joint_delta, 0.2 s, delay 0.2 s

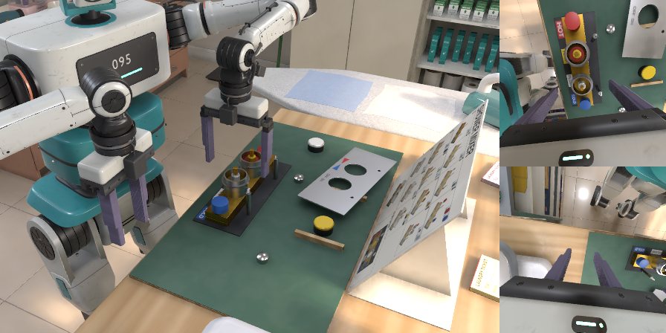R joints 101 52 -84 120 -76 100 -122, 374 -205 173, 0 0 -100, -21 98 0, 56. L joints 107 39 -99 124 101 -84 6, 349 123 118, 1 0 -100, 98 21 0, 128. Torso joints 390. Base. Camera 944 -594 762, -50 65 -57, 79 62 0

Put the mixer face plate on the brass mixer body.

R500501500500500500499500 L493606509422501458295500 B500500500
